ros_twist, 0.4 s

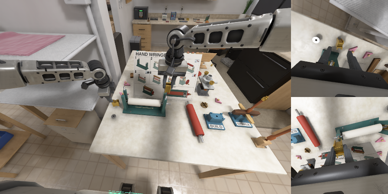R 489 -77 219, 1 0 -100, 2 100 0, 25. L 498 233 110, 21 2 -98, 97 13 21, 50. Base. Head 4 48. Camera 119 6 539, 67 5 -74, 7 -100 0

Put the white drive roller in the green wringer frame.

right_twist: {linear: {x: 0.004, y: 0.000, z: -0.080}, angular: {x: 0.00, y: 0.00, z: 0.00}}
right_gripper: {position: 0.014}
left_twist: {linear: {x: 0.000, y: 0.000, z: 0.000}, angular: {x: 0.00, y: 0.00, z: 0.00}}
left_gripper: {position: 0.050}
cmd_vel: {linear: {x: 0.000, y: 0.000}, angular: {z: 0.000}}
head: {pan: 0.00, tilt: 0.00}
